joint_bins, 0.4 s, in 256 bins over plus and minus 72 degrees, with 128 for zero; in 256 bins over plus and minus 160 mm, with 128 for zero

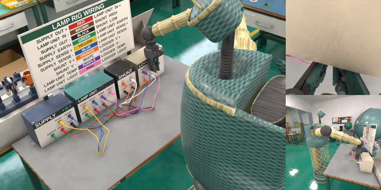R joints 111 62 48 96 -78 -71 38, 708 -493 892, -11 1 -99, -19 -98 1, 12. Torso joints 695. Base. Camera -321 911 2064, 50 -61 -62, -81 -58 -8

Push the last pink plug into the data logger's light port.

128 128 128 128 128 128 128 54 128 128 128 128
